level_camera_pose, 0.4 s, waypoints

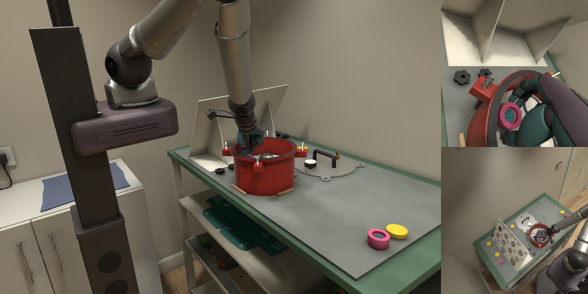R 59 371 942, 0 100 0, 25 0 97, 45, tips 15 16 124, 24 76 125, 6 75 125, -10 43 56, -22 42 51. Base. Camera 471, -3 33 94, 100 8 0
R515593485500600500525500597045t500500500i500500500m500500500r500500500l500500500 B500500500

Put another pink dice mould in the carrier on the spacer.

R525578474500600500554500584059t500494500i500508500m500508500r500497507l500498505
